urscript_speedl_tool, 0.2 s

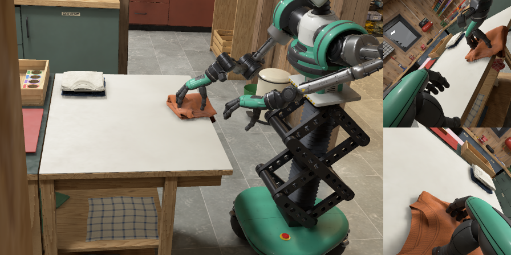R 70 832 1812, -8 100 0, -100 -8 -4, 74, tips 16 3 125, 21 93 125, 4 92 125, -12 88 121, -26 85 110. L 226 754 1548, -34 93 10, 84 35 -42, 62, tips 15 -8 124, 21 -85 126, 4 -86 125, -13 -86 122, -28 -88 109. Base. Camera 855, 4 46 89, 100 -9 0

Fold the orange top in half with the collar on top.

speedl(in_tool([-0.026, -0.010, -0.002, 0.00, -0.01, 0.29]), a=5) # right
rq_move(58) # right
set_thumb([0.000, 0.000, 0.000]) # right
set_index([0.000, 0.000, 0.000]) # right
set_middle([0.000, 0.000, 0.000]) # right
set_ring([0.000, 0.000, 0.000]) # right
set_little([0.000, 0.000, 0.000]) # right
speedl(in_tool([0.000, 0.000, 0.000, 0.00, 0.00, 0.00]), a=5) # left
rq_move(89) # left
set_thumb([0.000, 0.000, 0.000]) # left
set_index([0.000, 0.000, 0.000]) # left
set_middle([0.000, 0.000, 0.000]) # left
set_ring([0.000, 0.000, 0.000]) # left
set_little([0.000, 0.000, 0.000]) # left
set_base([0.000, 0.000, 0.00])
